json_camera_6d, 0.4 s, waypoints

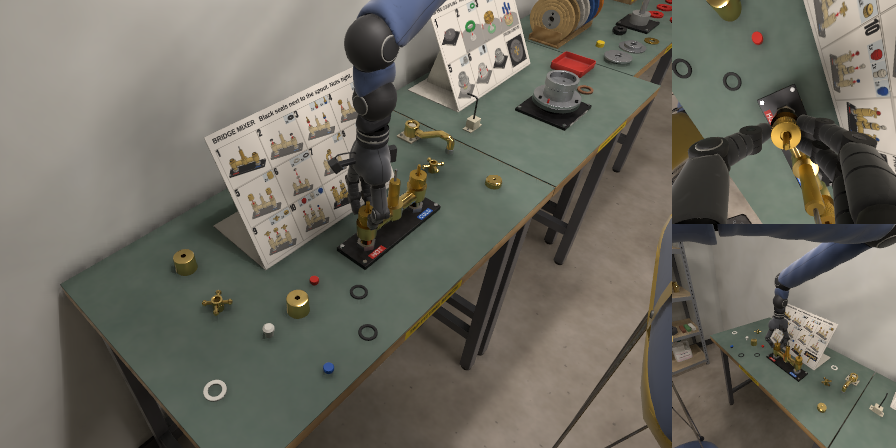R 66 -24 1093, 0 73 69, -33 -65 69, 30, tips 0 -27 177, 15 26 179, -15 26 179. Camera 844, 0 -73 -69
{"arm": {"position": [0.066, -0.024, 1.093], "rotation": [-0.946, 0.222, -0.237, -0.325, -0.648, 0.689], "gripper": 0.030, "thumb": [0.000, -0.027, 0.177], "index": [0.015, 0.026, 0.179], "middle": [-0.015, 0.026, 0.179]}}

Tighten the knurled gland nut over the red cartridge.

{"arm": {"position": [0.065, -0.024, 1.094], "rotation": [-0.983, -0.127, 0.134, 0.184, -0.672, 0.717], "gripper": 0.013, "thumb": [0.000, -0.007, 0.169], "index": [0.015, 0.010, 0.173], "middle": [-0.015, 0.011, 0.173]}}
